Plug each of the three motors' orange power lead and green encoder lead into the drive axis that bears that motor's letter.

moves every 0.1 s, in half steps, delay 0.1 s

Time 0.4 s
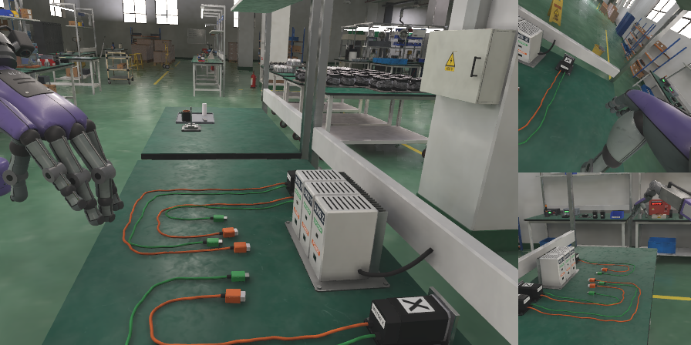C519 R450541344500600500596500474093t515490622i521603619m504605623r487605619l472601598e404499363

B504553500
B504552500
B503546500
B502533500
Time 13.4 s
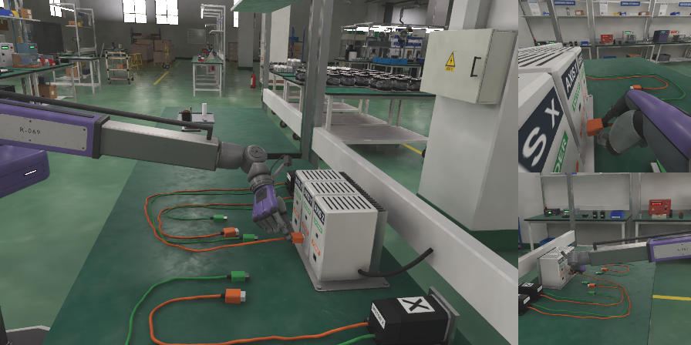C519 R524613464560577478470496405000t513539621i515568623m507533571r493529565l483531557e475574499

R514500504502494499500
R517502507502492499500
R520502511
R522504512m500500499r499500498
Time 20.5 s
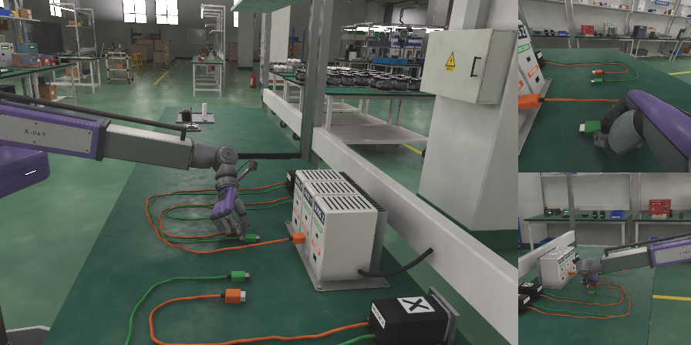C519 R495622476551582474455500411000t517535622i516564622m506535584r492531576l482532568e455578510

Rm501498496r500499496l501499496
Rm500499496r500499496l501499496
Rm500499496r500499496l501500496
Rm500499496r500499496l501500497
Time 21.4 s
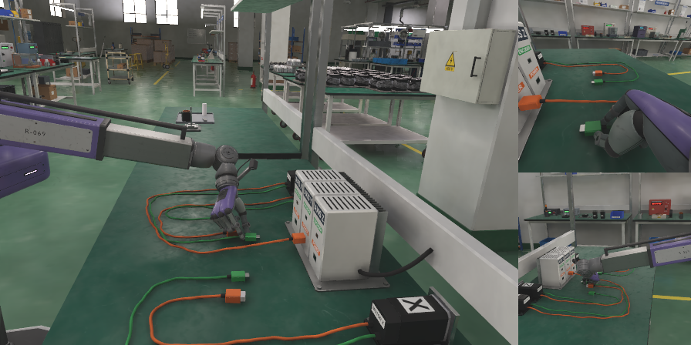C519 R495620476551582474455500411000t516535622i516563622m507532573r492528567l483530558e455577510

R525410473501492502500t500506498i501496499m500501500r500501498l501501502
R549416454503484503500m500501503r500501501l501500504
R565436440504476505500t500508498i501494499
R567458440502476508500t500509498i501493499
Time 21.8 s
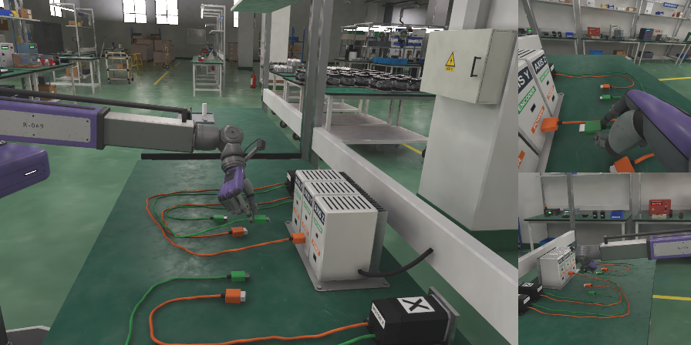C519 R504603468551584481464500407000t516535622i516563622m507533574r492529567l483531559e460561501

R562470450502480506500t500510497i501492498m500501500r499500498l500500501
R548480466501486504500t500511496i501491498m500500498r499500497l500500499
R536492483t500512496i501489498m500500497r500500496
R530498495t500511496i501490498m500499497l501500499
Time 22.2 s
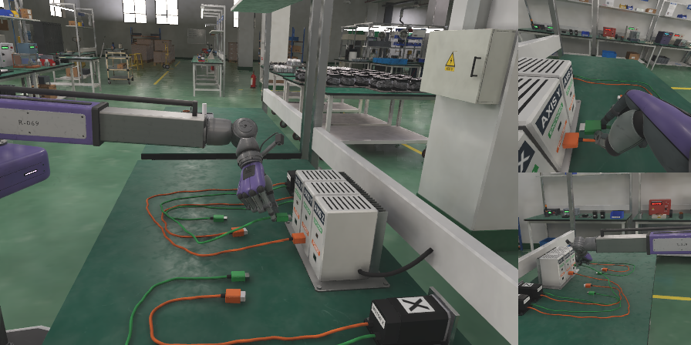C519 R514599462549586487474500404000t516536622i516564622m507533574r492529567l483531559e467557494

R529500499t500507498i501493499m500500499
R518498499t500506498i501495499m500500502r499500500l501500503
R506498498m500500504r499500502l500500504
Rm500500504l500500505
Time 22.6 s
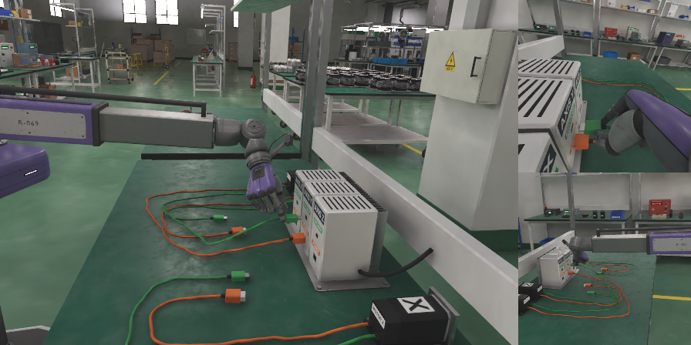C519 R519600462549586486474500404000t516535622i516564622m507533573r492529566l483531558e473557494

Rm500501503r500501502
hold
hold
R502498501503500497500
R509496501505502494500
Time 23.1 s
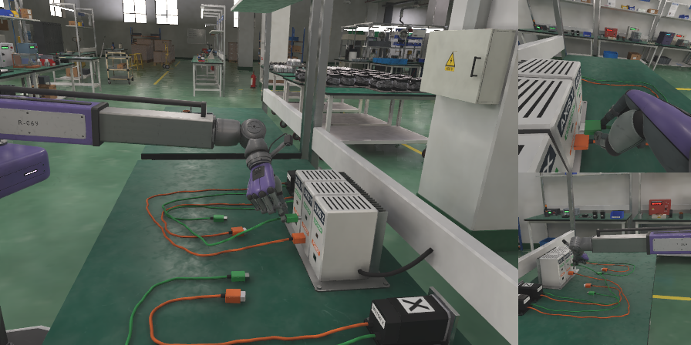C519 R519600462550586487474500404000t516535622i516564622m507534577r492530570l483531562e473557494

R511496501
R508496500
R508498500
R508498500500502500500
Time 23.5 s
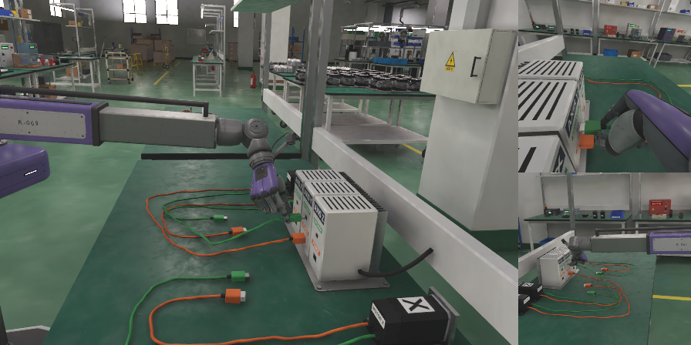C519 R521600462551585488473502404000t516535622i516564622m507534577r492530570l483531562e475557494

R508498500500506500500
R507496502500510500500
R507496504500510500500
R509498503t501507498i501493499
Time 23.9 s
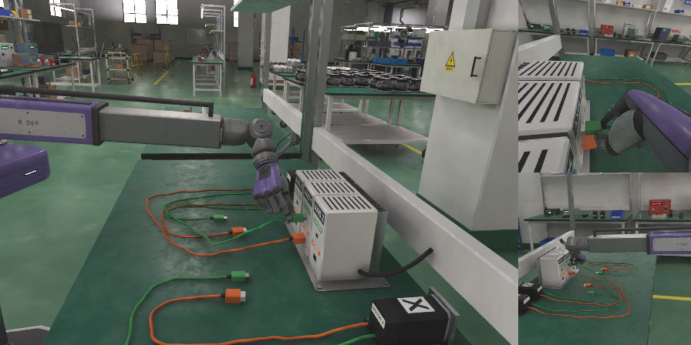C519 R523600463550585485468502405000t515536622i516564623m507534577r492530570l483531562e479557495

R509498503t501508497i501492498r500500498l501500500
Rt501509497i501490498m500499498r500500496l501500499
Rt502509497i502488498m500499496l501500498
Rt502509497i502486498m500499496r500499496l501500497
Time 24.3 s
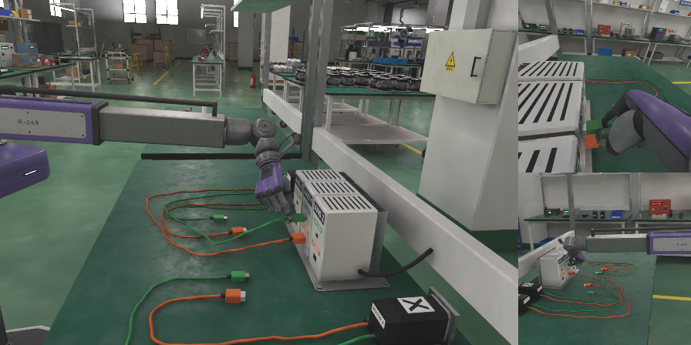C519 R524600463550585484467502406000t514538621i515566623m507533575r492530568l483531560e480557496

Rt502509496m500499496r500500496
R504498501m500500497r500499496l501500498
hold
R507498502
R512500507499494498500
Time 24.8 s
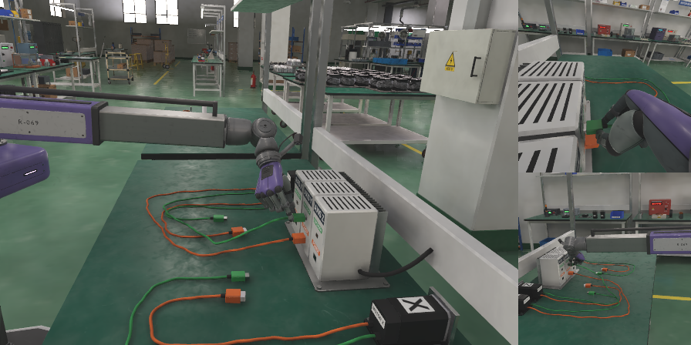C519 R524600463550585484466502406000t514538621i515566623m507533571r493529564l483530557e480557496

R517500509499492498500
R520500511
R519500513502496499500
R519502513t502507498m500500499
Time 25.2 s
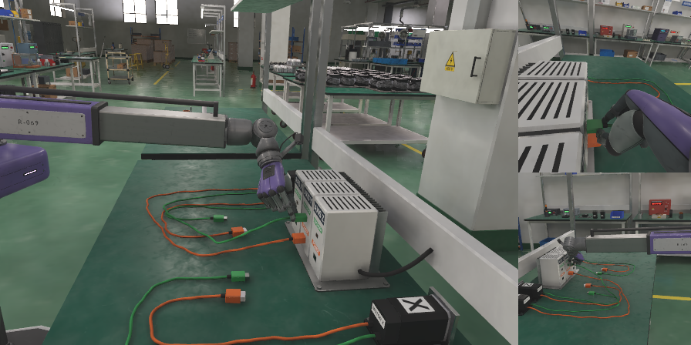C519 R525600464550585485468502405000t514540620i515568623m507533571r493529564l483530557e481557496

R519502513
R521502513
hold
hold
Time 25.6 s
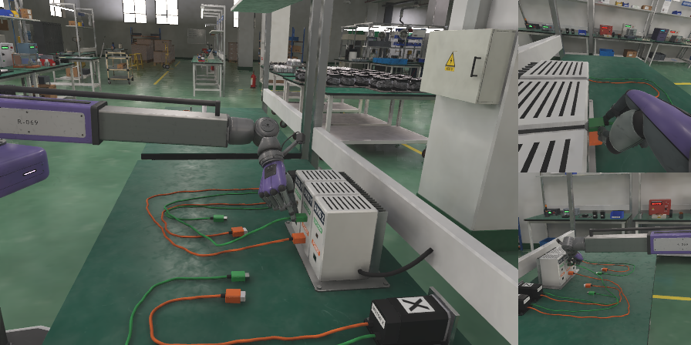C519 R526599465550585485468502405000t514544619i514573623m507533570r493529564l483530557e482557497

R515502508
R507500508
R501500504
R499502496
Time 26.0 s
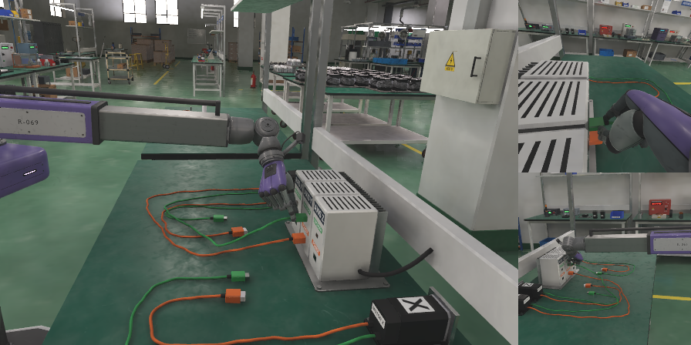C519 R526599465550585485468502405000t515545619i514572623m507533570r493529564l483530557e482557497

R495502491
R491500492
R491500492
R492500494
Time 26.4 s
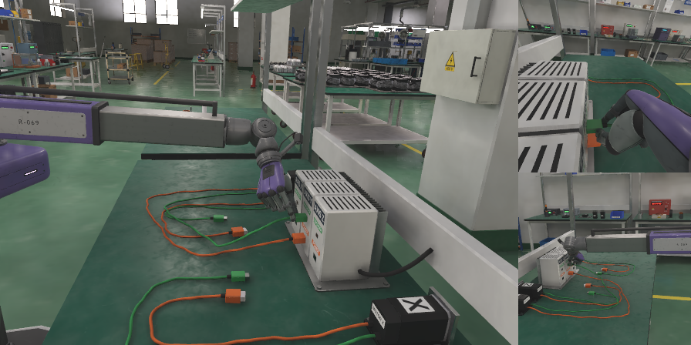C519 R525599463551585486470502405000t516539621i515566623m507533570r493529564l483530557e479557495

R493500496
R493498498
hold
hold
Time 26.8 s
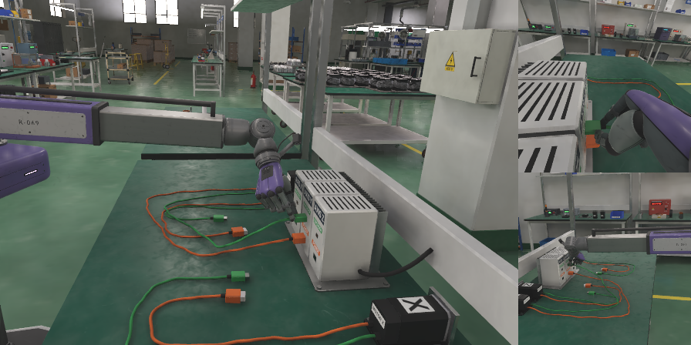C519 R524600463551585486470502405000t516537622i516563622m507533570r493529564l483530557e479557495

Rl500501500
Rt500506497i501493498m500500504r499500502l500500502
Rt500498499i500499500m500501511r499499506l500501508
Rt499492500i499503500m500502509r499501509l500501512
Rt499492500i499504500m499503511
Rt499493500i499504500m499503508r500501504l500501506
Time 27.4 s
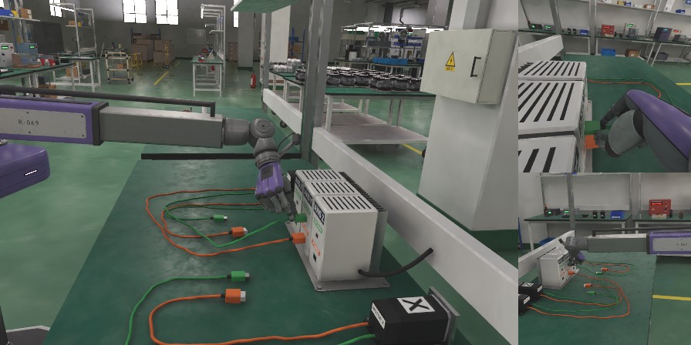C519 R524600463551585486470502405000t516534621i516564623m507534579r492528571l482531563e479557495

R498498499t500497500r500501503l500501504
Ri500501500
R495496497t500499500i500501500r500501502
R486484496t500496500i500504500l500501502
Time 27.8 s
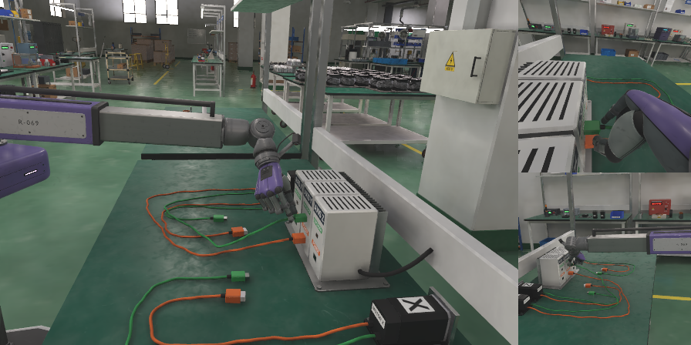C519 R524600463551585486470502405009t515528622i515568623m506536586r492530577l482532569e478557495

R472472490t500495500i500505500
R449470470499502496500
R430480448496504493500
R423500432495504491500
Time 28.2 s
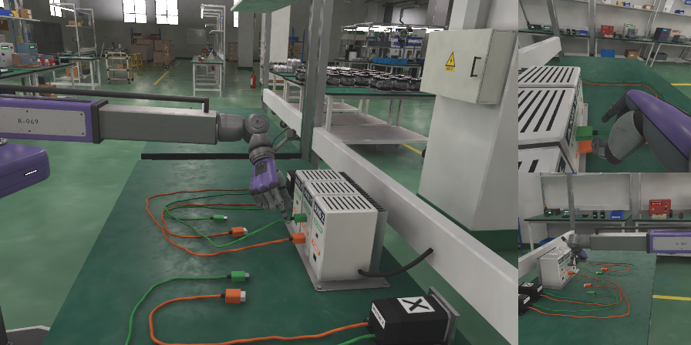C519 R519596460551585486470502405016t515523622i515572623m506537587r492531578l482532571e473554493

R425518427495504491500
R428530422495506491500
R430532423495506489500
R428532422495506489500
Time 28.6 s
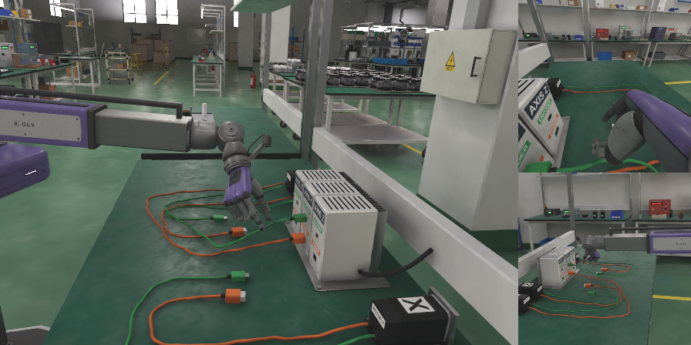C519 R503599444557580481466501406017t515523622i515572623m506537587r492531578l482532571e454560479

R428530422495504489500
R429532424495504491500
R430532423495506491500
R434530428495506491500
